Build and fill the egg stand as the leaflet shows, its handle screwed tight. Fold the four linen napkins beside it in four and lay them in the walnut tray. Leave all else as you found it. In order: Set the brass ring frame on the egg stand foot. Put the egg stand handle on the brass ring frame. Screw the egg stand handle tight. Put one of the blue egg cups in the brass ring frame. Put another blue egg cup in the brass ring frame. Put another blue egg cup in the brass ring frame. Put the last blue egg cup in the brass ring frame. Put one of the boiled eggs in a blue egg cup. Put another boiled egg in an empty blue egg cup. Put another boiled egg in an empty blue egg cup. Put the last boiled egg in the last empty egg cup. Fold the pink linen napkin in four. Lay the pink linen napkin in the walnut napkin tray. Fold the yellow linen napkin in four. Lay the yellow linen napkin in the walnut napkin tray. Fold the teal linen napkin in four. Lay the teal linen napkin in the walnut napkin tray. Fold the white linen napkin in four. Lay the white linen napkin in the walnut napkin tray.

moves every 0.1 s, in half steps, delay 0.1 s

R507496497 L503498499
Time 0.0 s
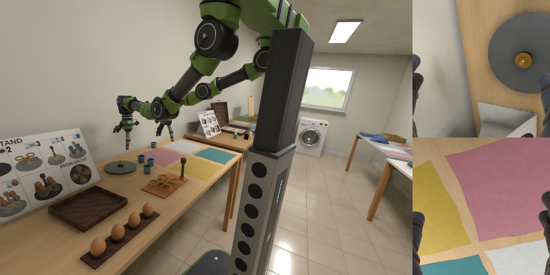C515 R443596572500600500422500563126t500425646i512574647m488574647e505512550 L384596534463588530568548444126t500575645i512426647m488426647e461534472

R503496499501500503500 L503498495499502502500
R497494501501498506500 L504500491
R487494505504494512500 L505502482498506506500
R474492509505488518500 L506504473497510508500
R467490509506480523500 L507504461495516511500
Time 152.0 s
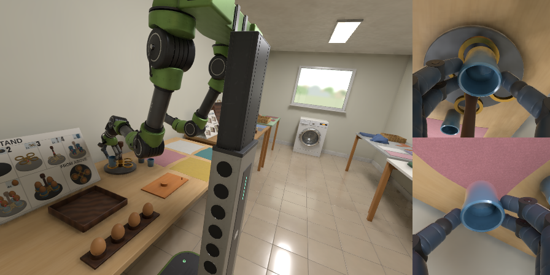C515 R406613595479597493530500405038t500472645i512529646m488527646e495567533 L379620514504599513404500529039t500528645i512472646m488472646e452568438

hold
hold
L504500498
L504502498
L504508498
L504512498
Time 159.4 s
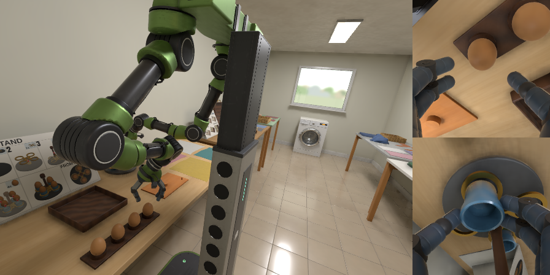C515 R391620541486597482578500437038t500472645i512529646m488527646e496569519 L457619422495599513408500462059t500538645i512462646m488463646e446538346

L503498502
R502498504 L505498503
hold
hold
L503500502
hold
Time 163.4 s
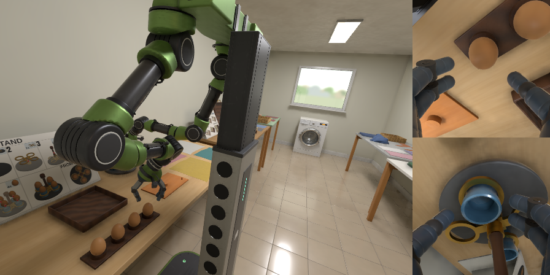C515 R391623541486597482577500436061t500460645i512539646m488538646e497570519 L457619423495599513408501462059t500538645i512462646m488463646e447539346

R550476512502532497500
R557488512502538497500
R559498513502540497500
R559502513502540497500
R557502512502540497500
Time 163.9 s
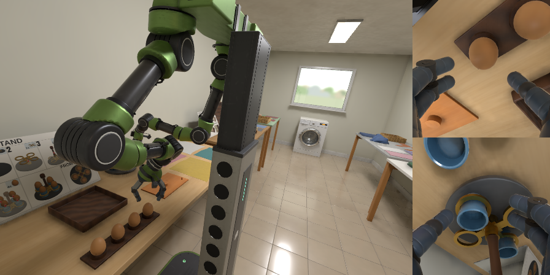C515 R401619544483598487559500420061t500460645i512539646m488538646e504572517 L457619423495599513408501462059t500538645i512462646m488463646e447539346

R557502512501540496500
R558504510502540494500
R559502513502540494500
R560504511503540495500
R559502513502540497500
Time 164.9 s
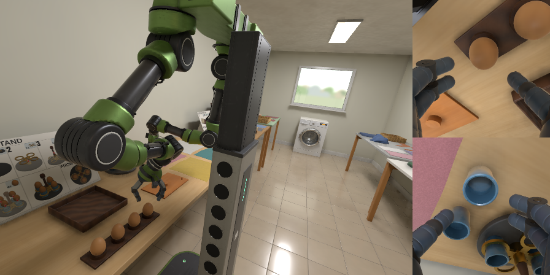C515 R425621548485599499506500400061t500460645i512539646m488538646e518574514 L457619423495599513408501462059t500538645i512462646m488463646e447539346

R511522502501506498500
R504514501
hold
hold
hold
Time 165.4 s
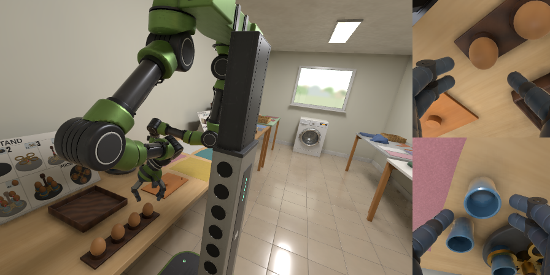C515 R427625548486599500502500400061t500460645i512539646m488538646e519574513 L457619423495599513408501462059t500538645i512462646m488463646e447539346

R502500501
R502502501
R502508501
R502512501
R503518499
R503522499
R503522499
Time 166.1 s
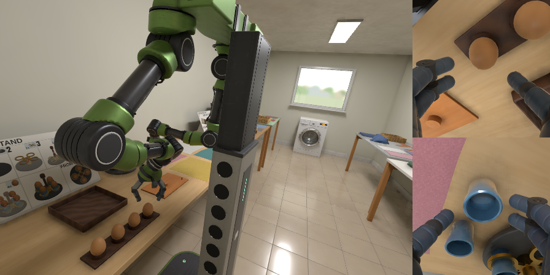C515 R426627548486599500502500400061t500460645i512539646m488538646e519574513 L457619423495599513408501462059t500538645i512462646m488463646e447539346

R500520500499500502500
R500514500
hold
hold
R502500501
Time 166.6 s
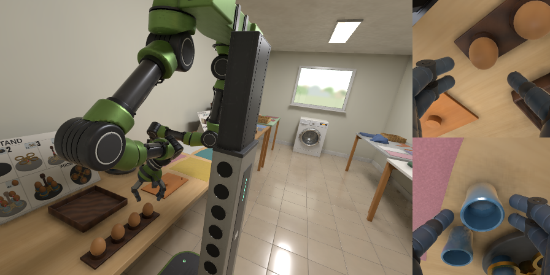C515 R426631548486599500502500400061t500460645i512539646m488538646e519574513 L457619423495599513408501462059t500538645i512462646m488463646e447539346

Rt500504500i500496500m500496500
Rt500512500i500488500m500488500
Rt500512500
Rt500512500i500488500m500488500
Rt500502500i500499500m500499500
Rt500505498i500497499m500497499
Rt500509497i500494498m500495498
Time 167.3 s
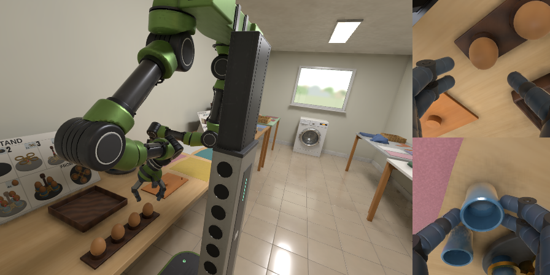C515 R426631548486599500502500400041t500470646i512529647m488528647e519574513 L457619423495599513408501462059t500538645i512462646m488463646e447539346

Rt500510497i500492498m500493498
Rt500510498i500491498m500491498
hold
Ri500491498
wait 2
R503494499
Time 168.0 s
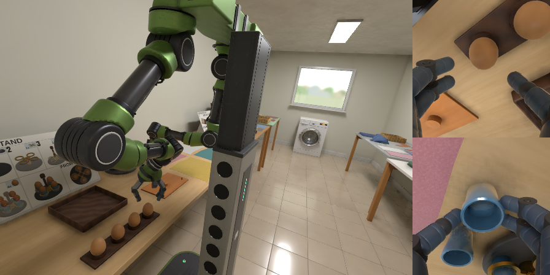C515 R426631548486599500502500400039t500472645i512529646m488528646e519574513 L457619423495599513408501462059t500538645i512462646m488463646e447539346

R503488499
R502474497
R499462494
R497450491
R493442488500502500500
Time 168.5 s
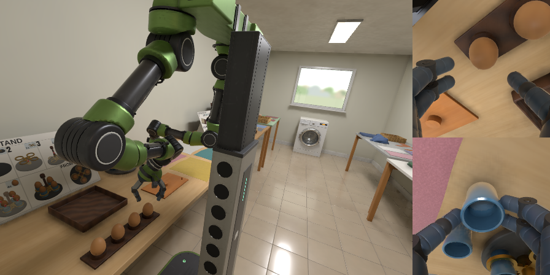C515 R426627548485599500502500400039t500472645i512529646m488528646e519574513 L457619423495599513408501462059t500538645i512462646m488463646e447539346

R487444479500504500500
R479452471498506499500
R468466462498508499500
R461480457500510500500
R459490453500512500500
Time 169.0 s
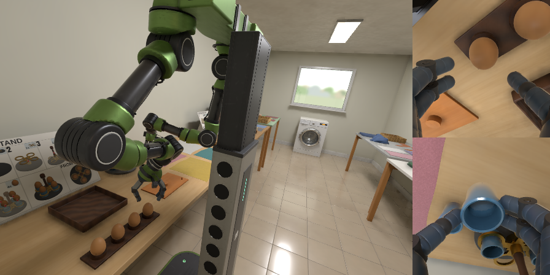C515 R421617542486599500498499400039t500472645i512529646m488528646e515573514 L457619423495599513408500462059t500538645i512462646m488463646e447539346

R456494454500512500500
R458496452500512500500
R458496452500512500500
R458496452500512500500
R456496454500512500500
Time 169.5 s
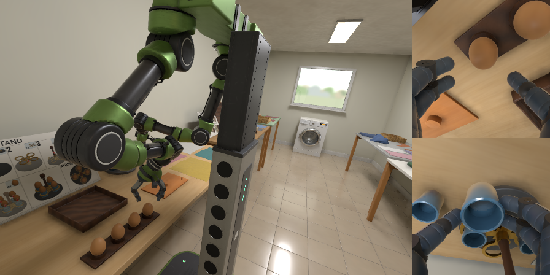C515 R412616532486599502489500401039t500472645i512529646m488528646e504572513 L457619423495599513408501462059t500538645i512462646m488463646e447539346

R456498454498512499500
R457500457497512501500
R460508466
R465514477499504502500
R475516488
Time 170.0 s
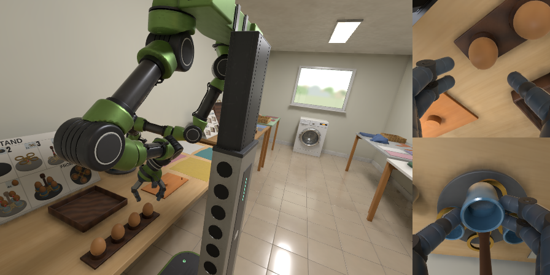C515 R402617523486599502481500402039t500472645i512529646m488528646e493569510 L457619423495599513408501462059t500538645i512462646m488463646e447539346

R483512493
R491506499
hold
hold
hold
R503502499
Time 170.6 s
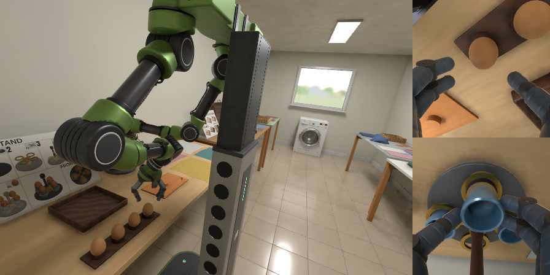C515 R399619522486599502481500402039t500472645i512529646m488528646e489567510 L457619423495599513408501462059t500538645i512462646m488463646e447539346

R503504499
R503508499
R504512501
R503516502
R503520502
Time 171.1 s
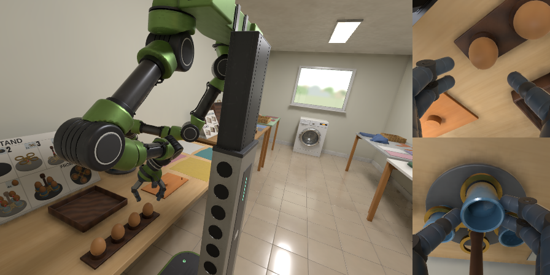C515 R399621522486599502481500402039t500472645i512529646m488528646e489567510 L457619423495599513408501462059t500538645i512462646m488463646e447539346

R502520501
R503520499
R503518499
R502516501
R502514501
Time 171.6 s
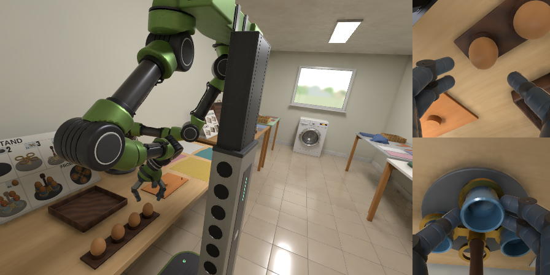C515 R399626522486599502481500402039t500472645i512529646m488528646e489567510 L457619423495599513408501462059t500538645i512462646m488463646e447539346

R502508501
R502504501
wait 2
Rt500507499i500493499m500494499
Rt500502500i500498500m500498500
Rt500499500i500501500m500501500
Rt500498500i500502500m500502500
Rt500497500i500503500m500503500
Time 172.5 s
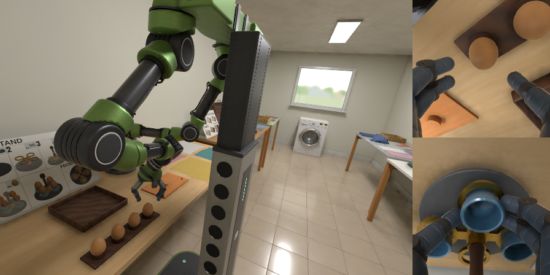C515 R399627522486599502481499402041t500471645i512529646m488528646e489567510 L457619423495599513408501462059t500538645i512462646m488463646e447539346

Rt500496500i500504500m500504500
Rt500491500i500509500m500509500
Ri500507500
Rt500494500
Ri500502500
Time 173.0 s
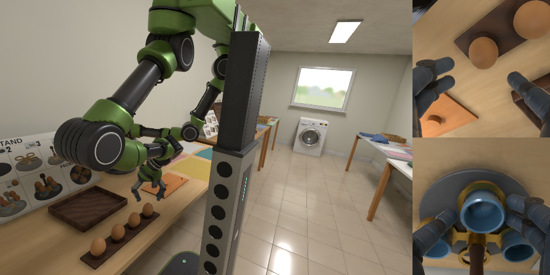C515 R399627522486599502481499402056t500463645i512537646m488536646e489567510 L457619423495599513408501462059t500538645i512462646m488463646e447539346

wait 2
R504492501
R506482502500502500500
R511468505499504502500
R519456511498506503500
R533452527493514507500
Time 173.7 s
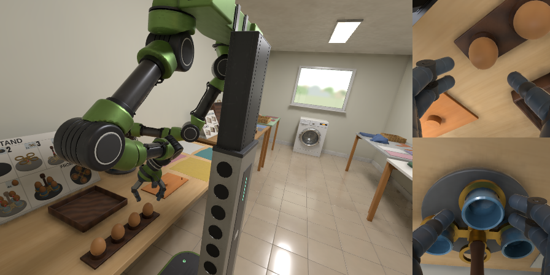C515 R399625522486599502480499402061t500460645i512538646m488538646e490567510 L457619423495599513408501462059t500538645i512462646m488463646e447539346

R547454541489520509500
R555466554485526512500
R559478559483530515500
R553486557482534517500
R541490550482536519500
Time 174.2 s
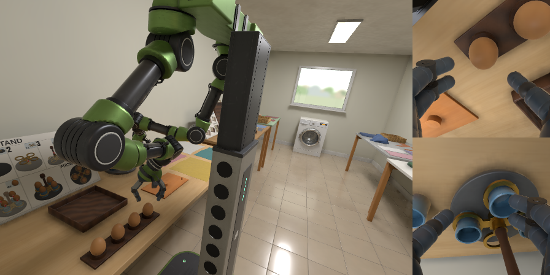C515 R408617530479598497467490406061t500460645i512538646m488538646e500571513 L457619423495599513408501462059t500538645i512462646m488463646e447539346

R523492537483536522500
R509494526484538523500
R499496516486538524500
R497496512487540523500
R494496513487540523500
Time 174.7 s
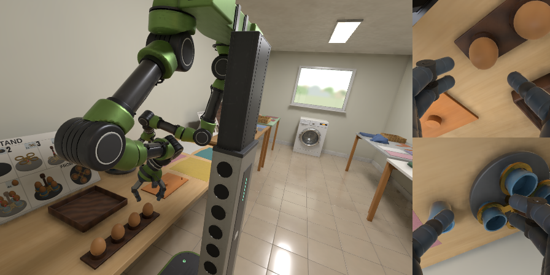C515 R412615538462592493446472421061t500460645i512538646m488538646e508573515 L457619423495599513408501462059t500538645i512462646m488463646e447539346

R494496513485540522500
R494496513485540522500
R495496511485540522500
R495496514487540520500
R497496512485542519500
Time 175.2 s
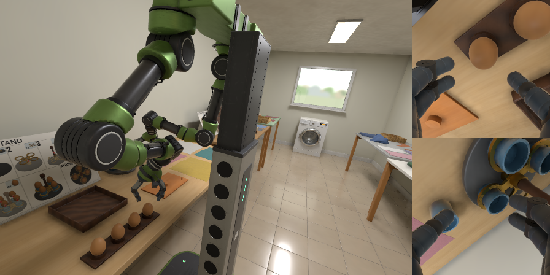C515 R410614540446584498432455442061t500460645i512538646m488538646e512573515 L457619423495599513408501462059t500538645i512462646m488463646e447539346

R498496513483542518500
R498496513484542516500
R497498515484542516500
R495496514484542516500
R497498515484542516500
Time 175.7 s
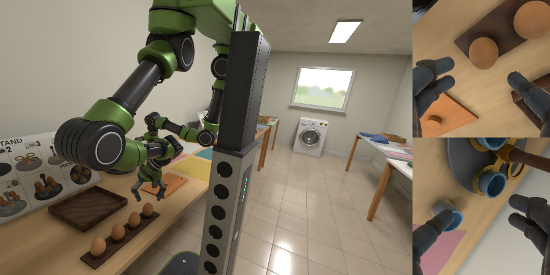C515 R409614543437577508425441471061t500460645i512538646m488538646e514573515 L457619423495599513408501462059t500538645i512462646m488463646e447539346

R497496515484542513500
R498498513484542513500
R498498513483542510500
R500498514483544510500
R500498514483544510500
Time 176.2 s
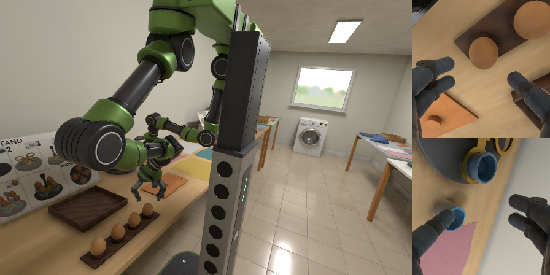C515 R407613546433572520427432502061t500460645i512538646m488538646e515573515 L457619423495599513408501462059t500538645i512462646m488463646e447539346

R500498514483544510500
R500498514482542509500
R500498514482542509500
R500498514483542508500
R501500513481544507500
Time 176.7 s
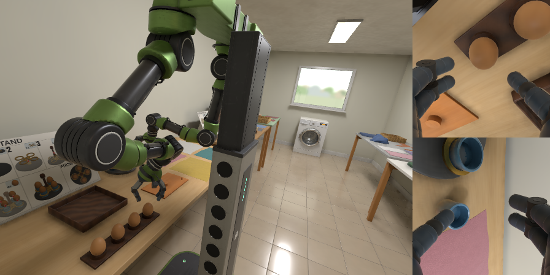C515 R407613550437570532437429533061t500460645i512538646m488538646e514573515 L457619423495599513408501462059t500538645i512462646m488463646e447539346

R501500513482544505500
R503500514481544504500
R503500514481542504500
R504500512481542504500
R502500511481542504500
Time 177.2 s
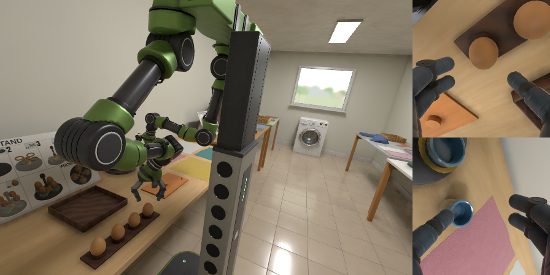C515 R407613553446573542455433559061t500460645i512538646m488538646e511573516 L457619423495599513408501462059t500538645i512462646m488463646e447539346

R502502511479544503500
R502502511479544503500
R502502511478542500500
R502500511478542500500
R504500512478542500500
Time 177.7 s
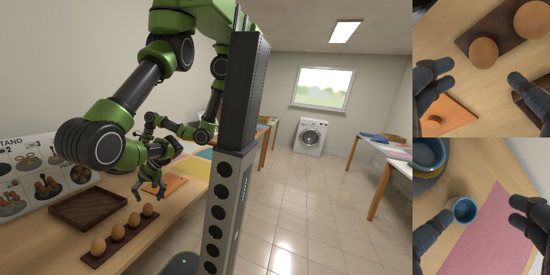C515 R407614555458579545479443579061t500460645i512538646m488538646e508572517 L457619423495599513408501462059t500538645i512462646m488463646e447539346

R505502511477542499500
R503502509477540499500
R503502509476540496500
R503502509476540496500
R503502509476542496500
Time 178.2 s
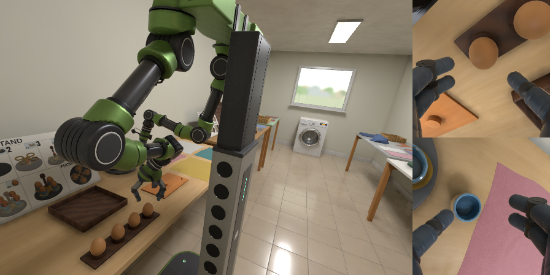C515 R408615557473587542504457590061t500460645i512538646m488538646e504571520 L457619423495599513408501462059t500538645i512462646m488463646e447539346

R503502509476542496500
R503502509475540495500
R503502509476540493500
R502502508476538493500
R503502507474538492500
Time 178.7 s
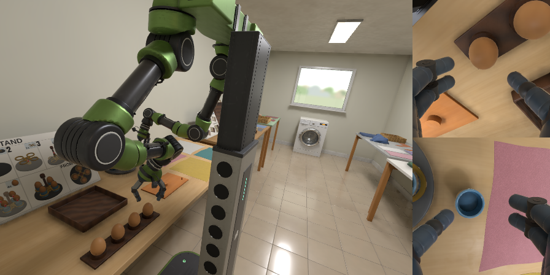C515 R408616559488594532531473591061t500460645i512538646m488538646e499570523 L457619423495599513408501462059t500538645i512462646m488463646e447539346

R503500507473538494500
R503500507472538491500
R503500507474538492500
R503500507472538491500
R503502507472538491500
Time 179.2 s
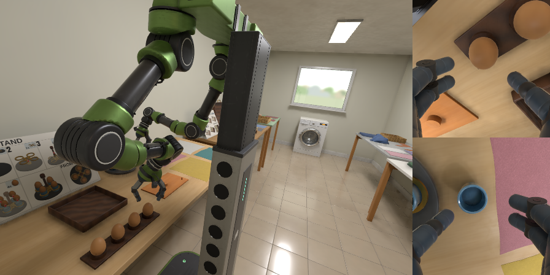C515 R409616560500599515555488583061t500460645i512538646m488538646e495568527 L457619423495599513408501462059t500538645i512462646m488463646e447539346

R499504504471536490500
R498514503472534491500
R494528498477528492500
R491542496484518494500
R492542494492510497500
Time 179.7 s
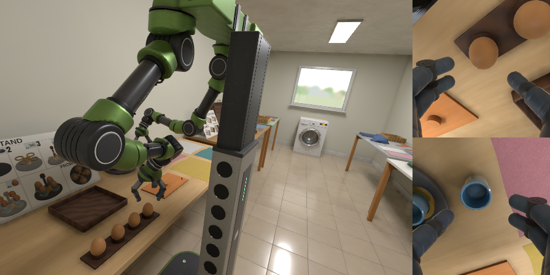C515 R408619560508599493574499567061t500460645i512538646m488538646e491566532 L457619423495599513408500462059t500538645i512462646m488463646e446539346

R495530497
R501516498
hold
hold
R502500501
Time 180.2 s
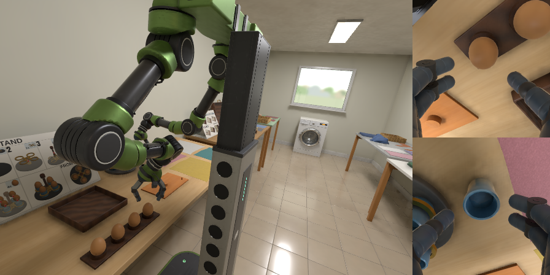C515 R407625559509599489577500564061t500460645i512538646m488538646e490565533 L457619423495599513408501462059t500538645i512462646m488463646e446539346

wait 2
R503500499
R503502499
R503508499
R503512499
R501518498
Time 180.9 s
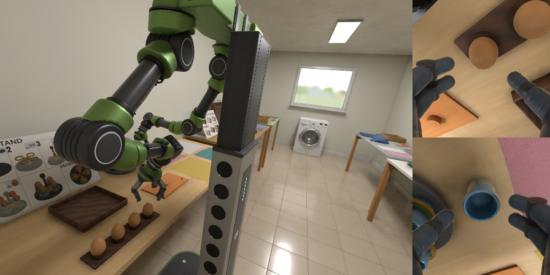C515 R407626559509599489577500564061t500460645i512538646m488538646e490565533 L457619423495599513408501462059t500538645i512462646m488463646e446539346

R501522498
R501522498
R503518499
R503514499
R503508499
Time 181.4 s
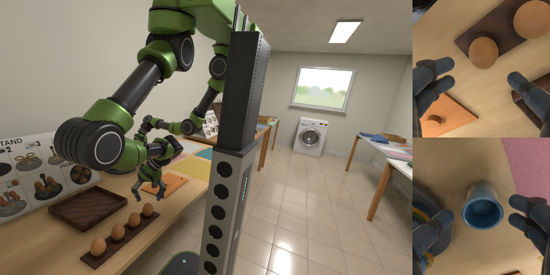C515 R407630559509599489577500564061t500460645i512538646m488538646e490565533 L457619423495599513408501462059t500538645i512462646m488463646e446539346

hold
hold
Rt500504500i500496500m500496500
Rt500512500i500488500m500488500
R502500501t500512500i500488500
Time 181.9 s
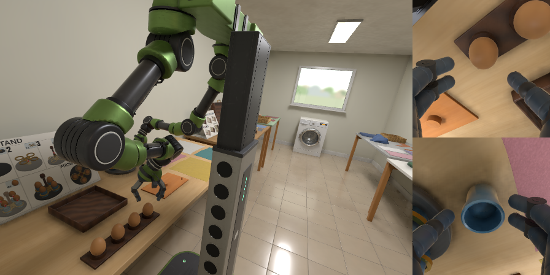C515 R407631559509599489577500564058t500462645i512537647m488537646e490565533 L457619423495599513408501462059t500538645i512462646m488463646e446539346

Rt500512500i500488500m500488500
Rt500502500i500498500m500498500
Rt500505498i500496499m500497499
Rt500509497i500493498m500494498
Rt500511497m500493498
Rt500511497i500491498m500491498
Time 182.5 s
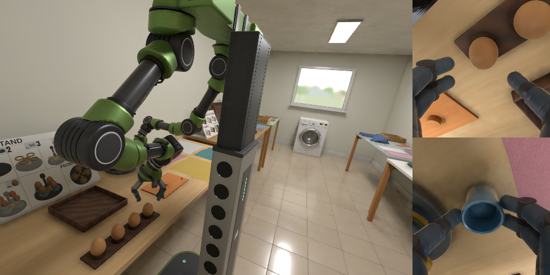C515 R407631559509599489577500564040t500471645i512528647m488528646e490565533 L457619423495599513408500462059t500538645i512462646m488463646e446539346

hold
Rt500510498
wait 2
R502494501
R500486500
R496472502
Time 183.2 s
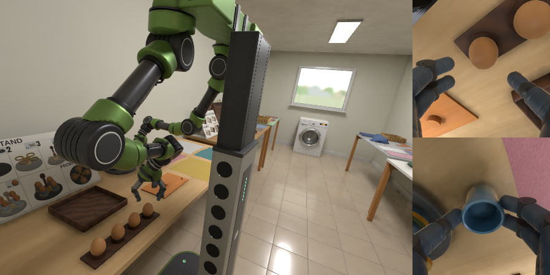C515 R407631559509599489577500564039t500472645i512528647m488528646e490565533 L457619423495599513408501462059t500538645i512462646m488463646e446539346

R493460503
R489446505
R485440504
R473440504
R463448501
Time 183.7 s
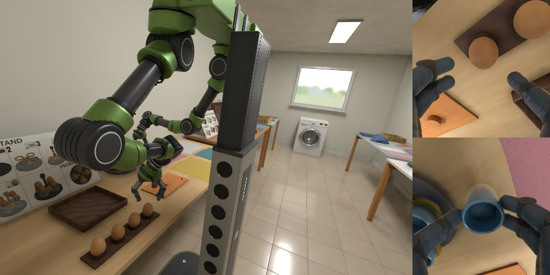C515 R405622559509599489577500564039t500472645i512528647m488528646e488564533 L457619423495599513408501462059t500538645i512462646m488463646e446539346

R450462495500498500500
R443474491
R438486488
R436490488
R435494485499498502500
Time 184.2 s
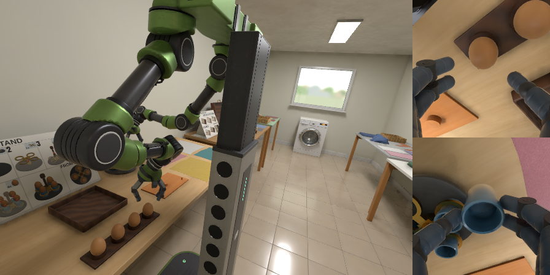C515 R393615558509599489576500565039t500472645i512528647m488528646e480559536 L457619423495599513408500462059t500538645i512462646m488463646e446539346

R437494482
R442496475
R446496466502496501500
R454496457
R461498447500494500500
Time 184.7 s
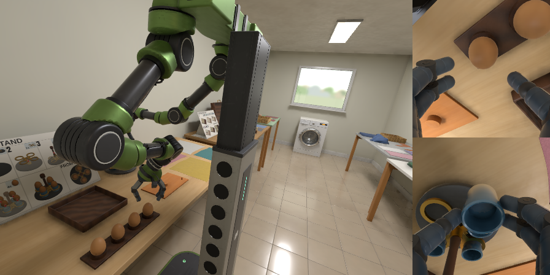C515 R380615554509599490575500566039t500472645i512528647m488528646e468551537 L457619423495599513408500462059t500538645i512462646m488463646e446539346

R470500441499494502500
R475498437499494502500
R480500436499494502500
R482500437499494502500
R486510445
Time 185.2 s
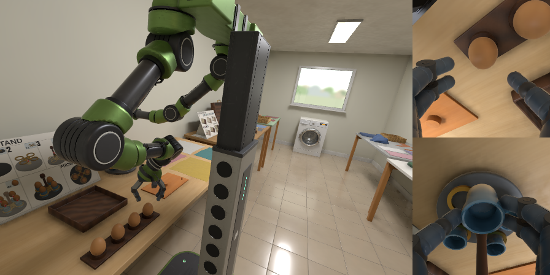C515 R373615541510599490572500569039t500472645i512528647m488528646e462547533 L457619423495599513408501462059t500538645i512462646m488463646e446539346

R492518458
R496522473
R501518484
hold
hold
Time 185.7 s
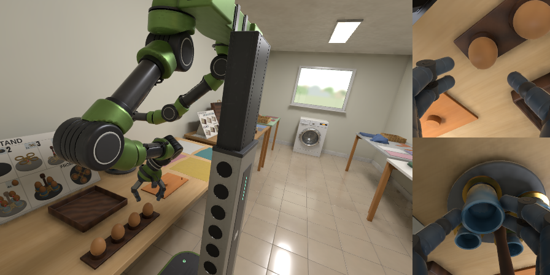C515 R371619533509599490571501570039t500472645i512528647m488528646e460546530 L457619423495599513408501462059t500538645i512462646m488463646e446539346

hold
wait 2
R504500501
R504504501
R504508501
R504512501
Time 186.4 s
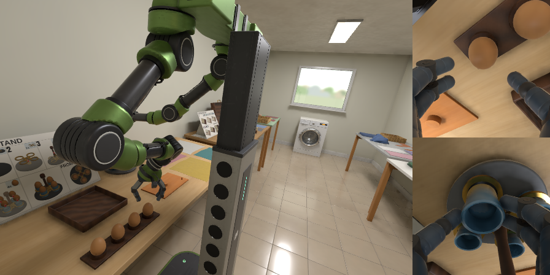C515 R371620533509599489571501570039t500472645i512528647m488528646e461547529 L457619423495599513408501462059t500538645i512462646m488463646e446539346

R504516501
R504518501
R504520501
R503518499502498501500
R503518499
